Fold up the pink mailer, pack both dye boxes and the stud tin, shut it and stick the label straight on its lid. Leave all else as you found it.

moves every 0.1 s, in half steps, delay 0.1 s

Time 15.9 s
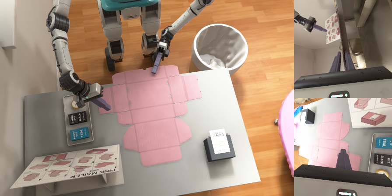C570 R462794340549586484413547485000e407744422 L517828402469500405501600500006e584775493

hold
hold
hold
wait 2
R500500503 L500478500504500502500
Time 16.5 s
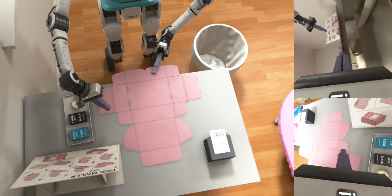C570 R462794340549586484413547485000e407744422 L517828402469500405500600500003e584775493

R497500505 L499454501510500502500
R495500507 L500444503513500502500
R497500508500498500500 L500446503511500504500e537470505
R497500508 L499446501511500504500
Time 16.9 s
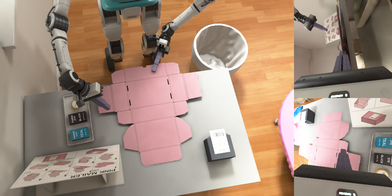C570 R461794341549586484413547484000e406745423 L517821402469507405499600508003e591771495

R497500508 L498448504510500502500
R498502507 L495448507510500502500
R498500507 L494448511511498504500
R495500507500498500500 L491450516510498502500
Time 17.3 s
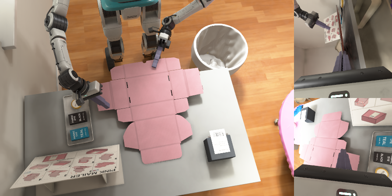C570 R461794343549586485413547484000e404746424 L516809403470515406498599517003e597765496

R495500507 L489456521507498502500
L492474515
hold
hold
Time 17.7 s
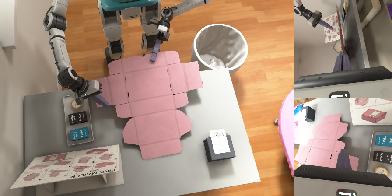C570 R460794344549586485413547483000e403747425 L514800407471521407496597523003e600762497

hold
R499542496499500496500
R499586490496502490500
R499604487497502487500
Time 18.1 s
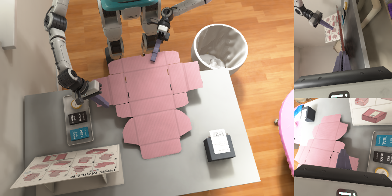C570 R460797344550585485414548483000e403748425 L514800407471520407496597523003e600762497

R505594488496502490500
R529576490498502494500
R551548495
R552500505
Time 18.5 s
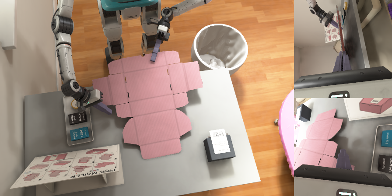C570 R463818341557581483418554483000e411753426 L514800407471520407496597523003e600763497

R541456517
R535434512
R540430502500498503500
R548438497496498514500
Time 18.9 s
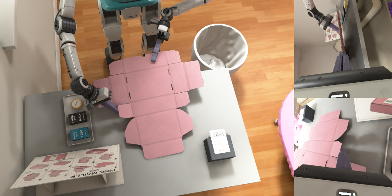C570 R472812343556581481417554483000e411754427 L515800407473521406496597523003e600763497

R556452503494500527500
R559472509493500538500
R560488511491500548500e572458473
R560506514491500548500
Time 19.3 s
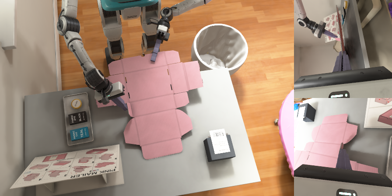C570 R484801343540589478409536481000e419749422 L514800407472521406496597523003e600763497

R557522516492500542500
R548542521492500531500
R537552521494498521500
R518538514
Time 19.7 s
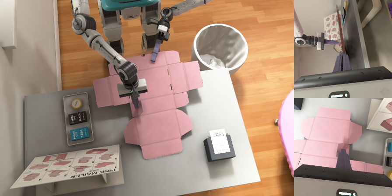C570 R496806347510596472402504480000e438743421 L515800407472520406496597523003e600763497

R507514505499500501500
R499502501
hold
R500500500 L500498500499502501500
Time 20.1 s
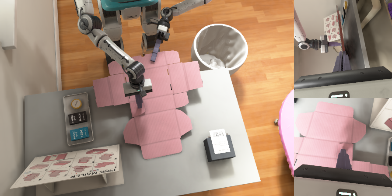C570 R498811349506595471402500480000e442744422 L514800407471521406496597523003e600763497

hold
hold
hold
R487458485
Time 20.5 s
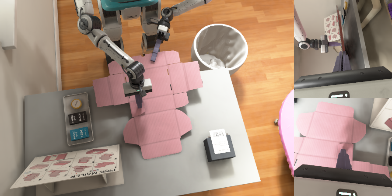C570 R498811349506596471402500479000e442744422 L514800407471521406496597523003e600763497

R473416476
R468404491499498501500 L500500500500502500500
R465418515494494502500
R446446532491492502500e408512496
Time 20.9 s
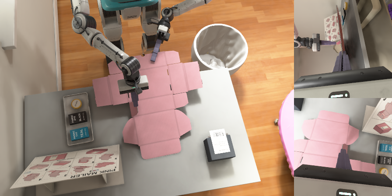C570 R493794346506595470402499478000e437739419 L514800407470520407496597523003e600762497

R423478549491490505500
R411494563491492505500
R405500574490498501500
R402510582493506495500
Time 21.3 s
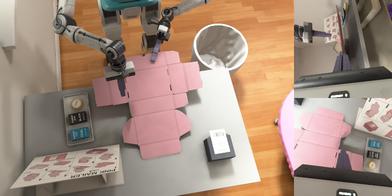C570 R476788358506592462404495473000e414744421 L514800407470521407496597523003e600762497

R403524589496518490500
R410536591497526484500
R414544590493526483500e383516591
R422548577481516485500e383498603
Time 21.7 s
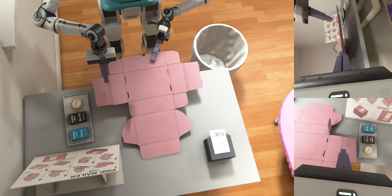C570 R455794377508589456401503486000e387752435 L514800407470521407496597523003e600762497

R437550556466496492500
R457548533459478499500
R473550505459472502500
R490540477466476501500
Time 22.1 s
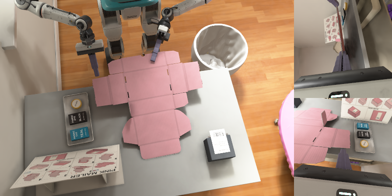C570 R443804387517574435402504479000e364749458 L514800407470521407496597523003e600762497

R507514451477482499500
R518472442483484496500
R524422455483478493500
R534392469485470495500 L497500503500500500500
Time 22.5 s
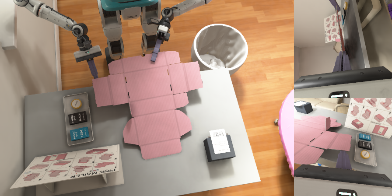C570 R445803378528561426407500464000e361748463 L515800407471520407495597523003e600762497

R554390482493466498500 L499500501
R571402490504468502500
R591418497514470509500
R603438505520478514500e570506401
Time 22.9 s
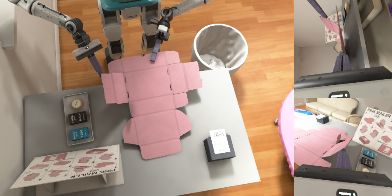C570 R458780374545560434418500443000e360739456 L514800407471520406494597522003e600763497

R612458515523488517500e600512387
R574476523522498515500
R484492527521510508500
R426512534527516500500
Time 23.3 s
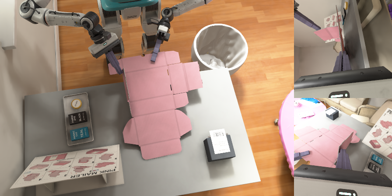C570 R476773378542575449422501437000e378740435 L515800407471520407495597523003e600763497

R425532542540516491500
R445550541550514487500
R453568534553516490500
R453582531554518492500
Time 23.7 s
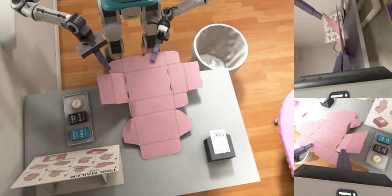C570 R460781386541586470416523451000e369736442 L514800407471521407496597523003e600763497

R453588534553516488500
R463588533548516482500
R485584532540514478500
R512562529528510483500
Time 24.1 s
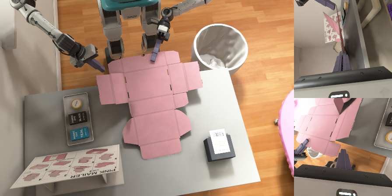C570 R452800393549587498415548476000e366739448 L514800407471521407496597523003e600763497

R540518524512504492500
R550474514
R544442504
R547426501500498503500
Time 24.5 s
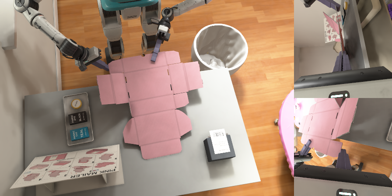C570 R459801397554584504417554483000e368744447 L515801407470521407496597523003e600762497

R556432503499498511500e540486449
R561450502494498527500
R565470507492498542500
R566490511490500552500
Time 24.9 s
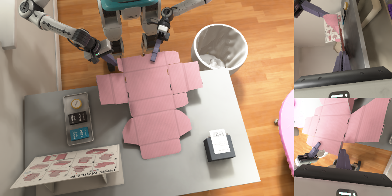C570 R471789398541591502411541481000e377741437 L514800407471520407495597523003e600762497

R564510515488500550500
R558530518489500542500
R547552523492500531500
R531552520496500517500
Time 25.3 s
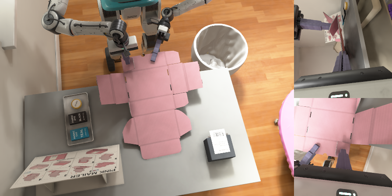C570 R484793401507600494402505479000e405739421 L514800407471521407495597523003e600762497

R515528511
R503508503500500500500
hold
hold
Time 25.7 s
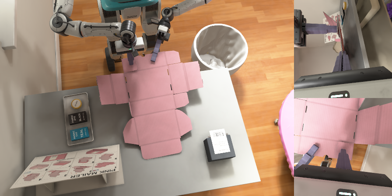C570 R487798403501600493402499480000e413741420 L515801407471522407497597523003e600762497

hold
R488460489500500497540
R479420479500498497540
R491408481496488498540e491434481
R509420492492474499540e497430481
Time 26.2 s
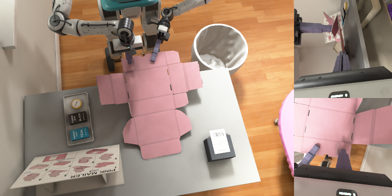C570 R484789401502600493402500479000e411737419 L514800407471521407496597523003e600762497

R512450505485456498540e491458492
R507482517480442496533e476486503
R503498524479438497500
R503504524479438497500
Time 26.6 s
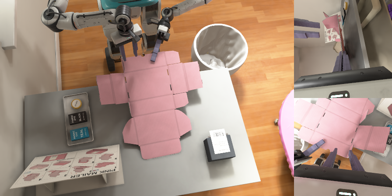C570 R486778401507598483413498450050e408727417 L514800407471521407495597523003e600762497

R504512523477438499500
R503518521476438503500
R502528520473440508500
R502542517471442512500e487520509
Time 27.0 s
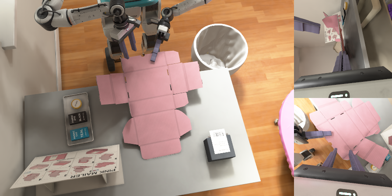C570 R487780407518594472447485417050e401728419 L514800407471521407496597523003e600762497

R502554514468444515500e492526509
R502564511463448519500
R505564512458454519500
R509554510452460516500
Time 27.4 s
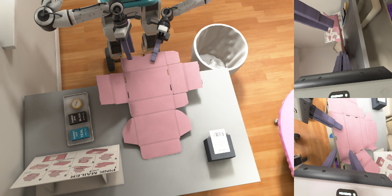C570 R487792410522588457489459410050e399734421 L514800407471521407496597523003e600763497

R515534508444468507500
R524512506439476498500
R530496498437486489500e543550510
R535490485437492483500e547548511
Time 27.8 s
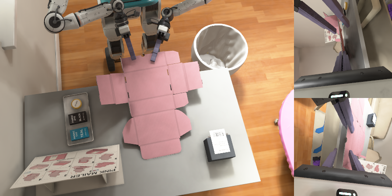C570 R490800412531566432513426434050e405743422 L514800407471521407496597523003e600763497

R535496464440494484500e537548518
R528504451448498487460e518548524
R516506467472500493460e506532519
R506502489492500497460
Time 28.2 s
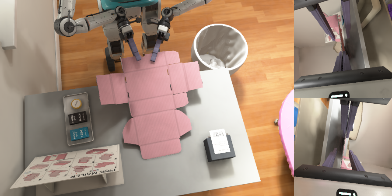C570 R497800405539527412506404474050e413754426 L514800407471521407496597523003e600762497

R500498497499500499460
R499498499500500500474
hold
hold
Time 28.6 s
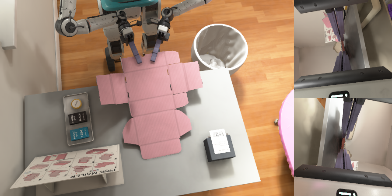C570 R498800404540522411504403477002e413755427 L514800407471521407496597523003e600762497

hold
L500500500500500500521
hold
hold
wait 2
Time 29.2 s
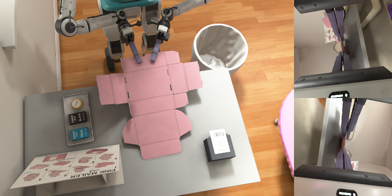C570 R498800404540523411505403477002e413755427 L514800407471521407496597523017e600763497

hold
L506496519
L516490548e523484525
L520484568e528476537
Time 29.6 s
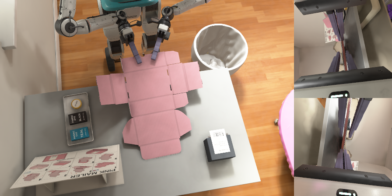C570 R498800404540523411505403477002e413755427 L515800410471521407496597523024e601762498

L522484574e527474546
R500500500 L526466547499488508476
L531436499499470523500
L541434459504458531500
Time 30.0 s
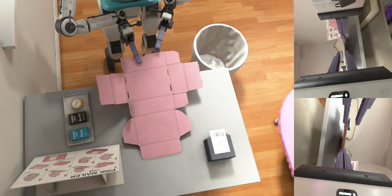C570 R498800404540523411505403477002e413755427 L521793422476520405489597523024e606757506

L552460435514458533500
L560486423521460535500
L565502416525462537500e492500451
L568512413528464537500e495492449
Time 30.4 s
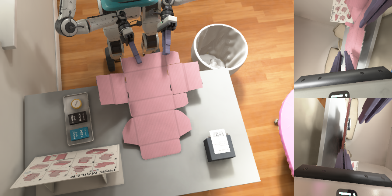C570 R498800404540523411505403477002e413755427 L533786407500528404457587525003e602761502

L569514412529466539500e495486449
L566516418527466540500e494484451
L560518426527468540500
L551524436529472541500
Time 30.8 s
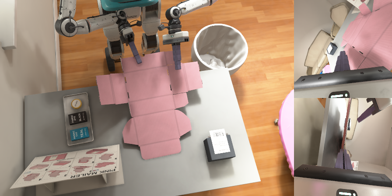C570 R498800404540523411505403477002e413755427 L548789388513549414427564525000e601759490

L541530447528476544500
L535534458528478547500
L529538466527480548500
L524542473527482548500
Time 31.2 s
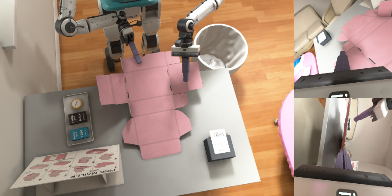C570 R498800404540523411505403477002e413755427 L557795376507570429406529520000e599756483

L523544477527482548500
L523544477527482548500
L520544477527482548500
L520544477524482548500
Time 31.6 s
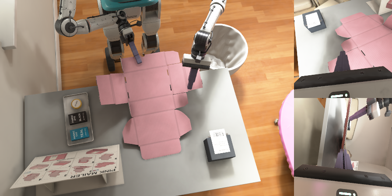C570 R498800404540523411505403477002e413755427 L562805371487582445401489508000e597755479

L523546477524482548500
L516544475524484545500
L505544472522486540500
L493542474518486532500
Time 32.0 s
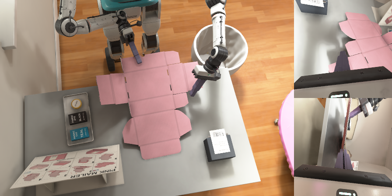C570 R498800404540523411505403477002e413755427 L566815365462582457411455491000e591755470

L470522481510490518500
L451494487504496504500
L455460489
L459434490
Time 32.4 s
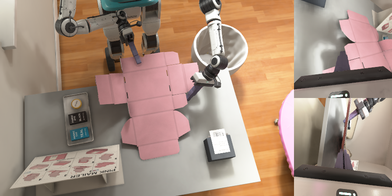C570 R497800403538523410505403477002e413756427 L559817361455580460418446483000e582754462

L454430484503502492500
L450440480506502479500
L442458479508500464500
L439480482510500451500
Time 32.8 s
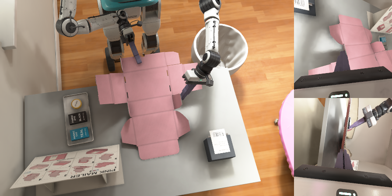C570 R498800404538523410504403477002e413756427 L548803357464586463412455482000e581749458

L436500485510500448500
L435518490509500452500
L442542498507500462500
L456556504504500475500
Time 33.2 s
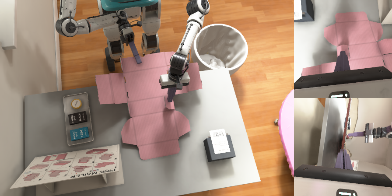C570 R498800404539523411504403477002e413756427 L534804354498595470402492480000e565742446

L476540506
L491514502500500497500
hold
hold
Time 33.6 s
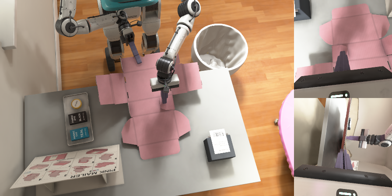C570 R498800404539523411505403477002e413756427 L529811355506596471402500480000e554742444

hold
L504494499
L519458494e520476493
L533418489
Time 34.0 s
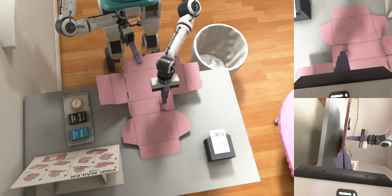C570 R498800404539523411505403477002e413756427 L530809355506596471402500480000e554742444

L534408505499502499500
L527418527496506496500
L536448553495508494500
L548476575493510493500
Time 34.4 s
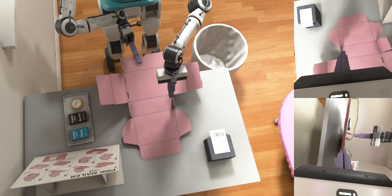C570 R498800404540523411505403477002e413755427 L537790358507594468402502483000e565736444

L555494593492508494500
L559500606490504495500e607524582
L560510616492494499500
L552524622494480508500
